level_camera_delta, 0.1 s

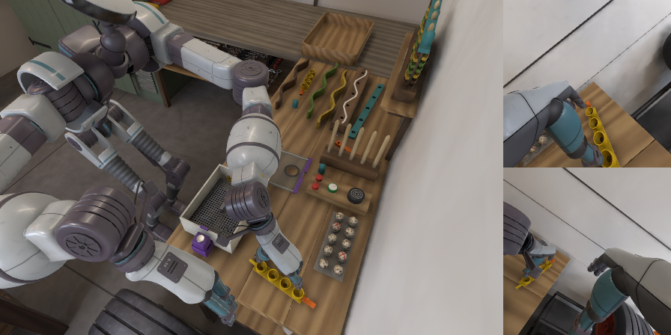R -115 597 170, -1 100 0, 90 1 -44, 119, tips 21 -14 152, 30 130 154, 6 130 155. L 60 799 280, -1 100 1, -81 -1 59, 70, tips 22 4 153, 21 -120 154, 9 -54 93. Base. Camera 880, -1 78 63, 100 2 0

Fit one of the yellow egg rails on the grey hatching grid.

R499500500t500500500i500500500m500500500 L502508500499501499499t500500500i500500500m500500500 B500500500
